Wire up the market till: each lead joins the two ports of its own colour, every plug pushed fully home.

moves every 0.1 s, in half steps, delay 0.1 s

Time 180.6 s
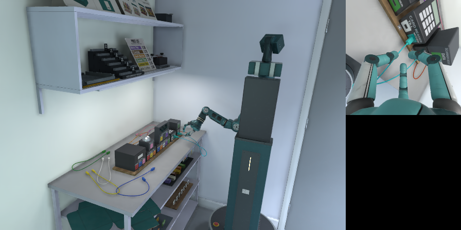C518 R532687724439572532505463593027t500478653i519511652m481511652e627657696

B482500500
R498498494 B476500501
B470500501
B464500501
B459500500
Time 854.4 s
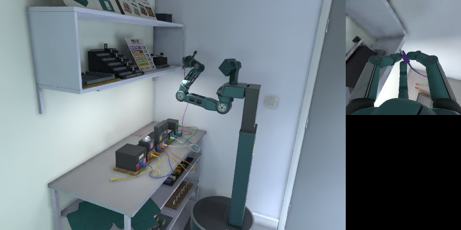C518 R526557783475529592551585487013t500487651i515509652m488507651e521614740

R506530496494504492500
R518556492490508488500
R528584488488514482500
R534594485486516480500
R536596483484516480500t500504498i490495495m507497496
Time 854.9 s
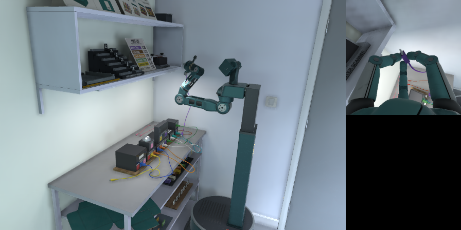C518 R531573781487538591559577476013t500487651i515509652m488507651e519623735

R538596483486516480500i489494495m508496496
R538596485486516480500t500505497i488494494
R530598488484516478500t500505498
R522600492482516478500
R512602496480514478500t500504498m508496495
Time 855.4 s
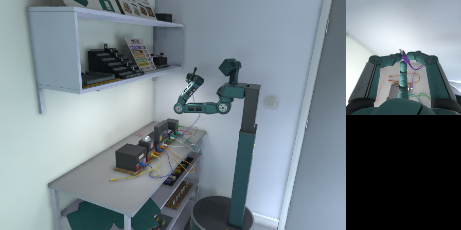C518 R542601776509551586568560458012t500488650i515509652m488507651e519642728

R502602500480512476500m508496495
R494604506482508478500
R488602512484504484500
R478598518484496486500t500501500i492496497m505498498
R468596523484490488500i492496497m505498498
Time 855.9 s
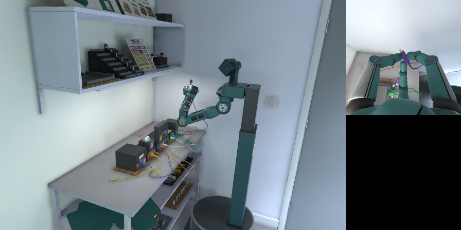C518 R542627777525559576573540445012t500488650i515509652m488507651e527664727

R457590531482484488500t500502499i491496496m506498497
R447582537478480490500t500504498i489495495m507498497
R441576539476478490500i488494494m508497496
R437570543474478492500t500505498i488494494m508497496
R433568545472476492500i488494494m508497496
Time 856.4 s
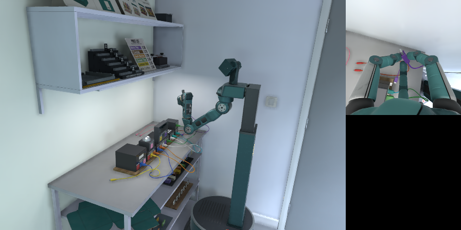C518 R529651786523570568584520450013t500487651i515509652m488507651e541679732

R433566543472476492500m509497496
R433564543472474492500m509497496
R433560545474474494500m509497496
R437562543474476494500i488494494m509497495
R443566537472476494500i488494494m509497495
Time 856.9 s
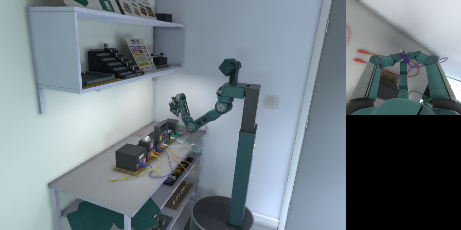C518 R511671797518584552594500467012t500488651i515509652m488507651e546679741

R449572533472476496500i488494494m509497495
R458576529472476496500i488494495m509497496
R468580523472474494500i488495495m509497496
R476580520476476496500i488494495m509497496
R486568512486486498500i487494494m509498495
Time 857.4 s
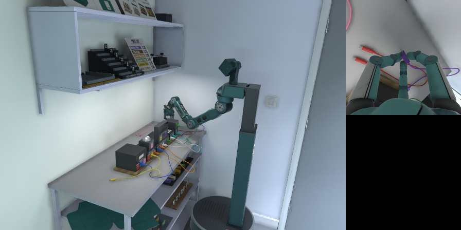C518 R499692804516594530599487490012t500488651i515509652m488507651e548674749

R494552504i487494494m509498495
R498534500500498502500t500503498i489495495m507499496
R498518500t500501499i493497497m504500498
Ri498499499m502500500
R500506500t500500501i501500500m500500501
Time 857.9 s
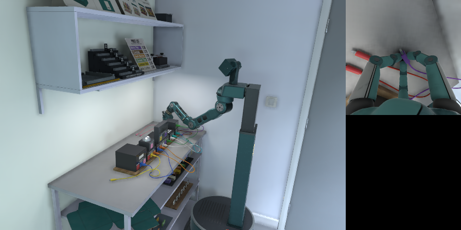C518 R497705806515596525599485497013t500487651i516509653m488507651e550676750

Rt500499500m499501500
Rt500498500i501500499m498501500
Rt500496500i501501499m497502500
Rt500492501i504502500m493504501
Rt500486502i507504500m488507502
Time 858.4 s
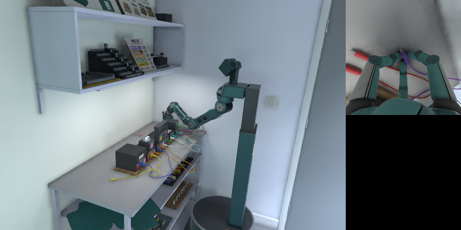C518 R497706806515596525599485497016t500487650i518510652m487507651e550676750

Rt500485502i505503500m487507502
Rt500486502i502501500m488507502
Rt500489502m491505502
Rt500494501m495503501
Rt500502500i495497498m504498499
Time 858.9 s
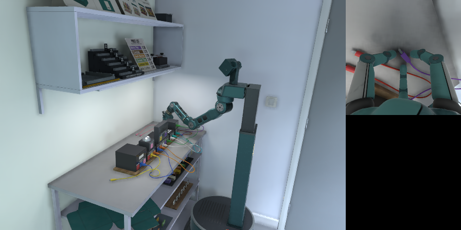C518 R497705806514596525599486497038t500472651i523513653m476514651e550676750

Rt500508499i491495496m509495497
Rt500509498i490494495m511493496
Ri493496497m508495497
Rt500495502i507504503m494503503
Rt500493504i510506505m491505505
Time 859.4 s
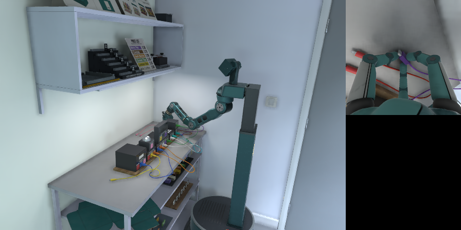C518 R497706806515596525599486497019t500480649i514508648m485508648e550676750

Rt500492504
R498502502t500492504i504502501m495503502
R498498502t500493503
R498488500t500493502i499500499m496502501
R498466500t500494502
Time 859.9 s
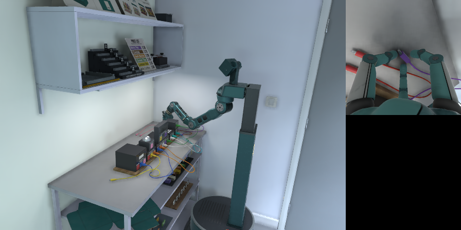C518 R497705806515596525599486497035t500475653i523514653m478513652e550676750

R500448500t500499500m501500500
R500462500t500503499
Rt500504498
hold
hold
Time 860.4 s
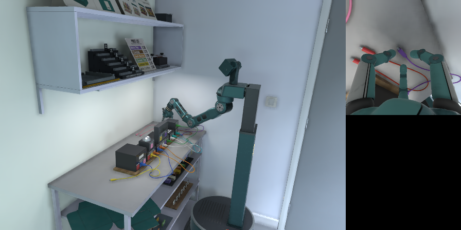C518 R497697806515596525599486497037t500472653i523513652m477513653e548672751

hold
R506498498498500516500t500504500i497498500m504497500
R514498496495498532500t500505500i496498500
R518500496493498536500
R516500496493498536500t500502499i497498499m504498498
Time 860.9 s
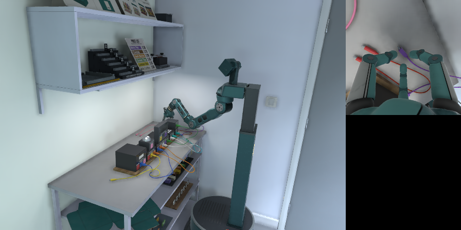C518 R499697805500597523600501498029t500477652i520512652m480511653e555679751

R514500494493500538500t500506498i493496497m508495496
R514500494493500538500t500501500i499500500m502499500
R514502494493498536500t500503499i497498499m503498499
R516502494493498536500t500497501i503502502m496502502
R516502494493500538500t500498501
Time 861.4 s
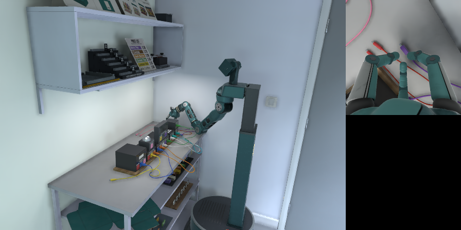C518 R501697804469593518595532498020t500481651i516509651m485509651e566687749

R514500492493500538500
R514502490495500536500
R514502490495500536500
R514502488495500536500
R512502488495502538500
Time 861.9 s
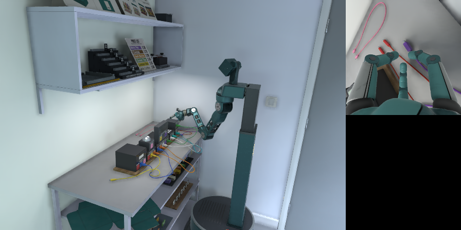C518 R505697801438578513578562496025t500479652i519511652m482510652e579696742

R512504488493502538500
R512504490495502534500
R506502494498500520500
hold
hold
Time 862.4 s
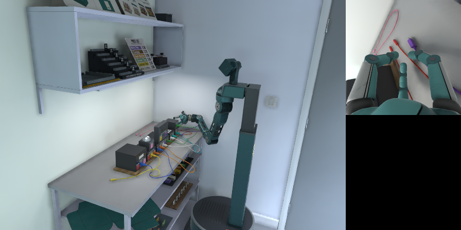C518 R507697799418556511555583492025t500479652i519511652m482510652e587702733

R490506512500500502500
R480512524500498502500
R474516528502498502500
R474518528502498502500
R480522524
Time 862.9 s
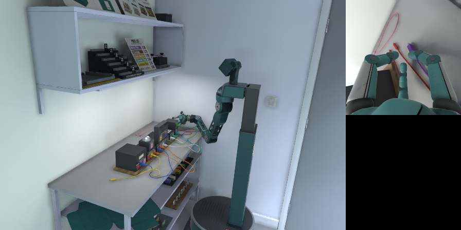C518 R503699803417555511554584493025t500479652i519511652m482510652e585700737

R484522520
R490518512
R498512502
R500508498
hold
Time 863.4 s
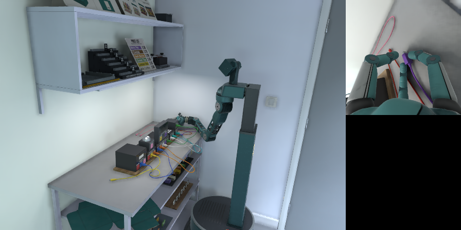C518 R500704807417554510554584493025t500479652i519511652m482510652e583698740

R500500500
Rt500503500i498499500m502499500
Rt500508500i493496500m504498500
Rt500505500
Rt500505500m504498500
Rt500504500i496498500m504498500
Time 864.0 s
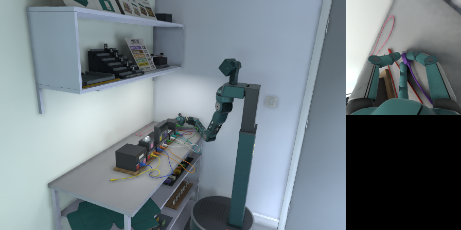C518 R500704807417554511554584493016t500485652i514508653m485509652e583698740

R502502500t500501500i499499500m501499500
Rt500502498i495497497m505497497
Rt500503498i492496496m506496496
Rt500503498
Ri493496496
